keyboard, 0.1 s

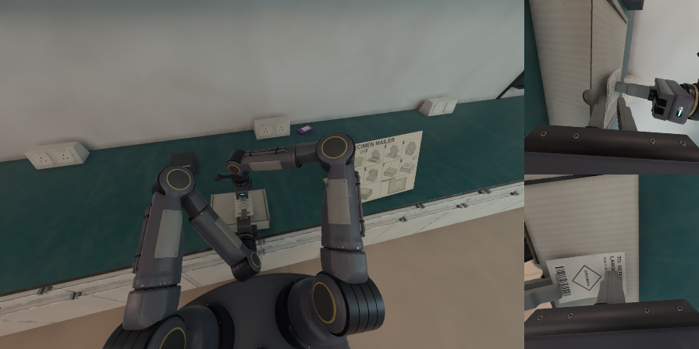R -83 648 437, 0 100 0, -12 0 99, 0. L -72 641 351, -11 32 94, -4 -95 32, 17. Base. Camera 740, 0 75 66, 100 0 0

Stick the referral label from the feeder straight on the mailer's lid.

L> s1
